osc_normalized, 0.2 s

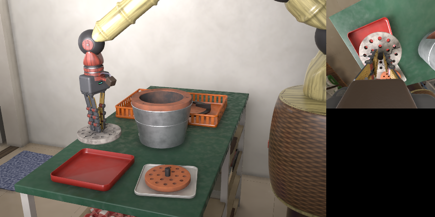R 711 306 166, 0 -1 -100, -14 -99 1, 16. Base. Camera -41 1164 611, 47 -82 -33, -87 -50 -2

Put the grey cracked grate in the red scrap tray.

[0.026, 0.132, -0.179, 0.000, 0.000, 0.000, 1.00, 0.000, 0.000, 0.000]
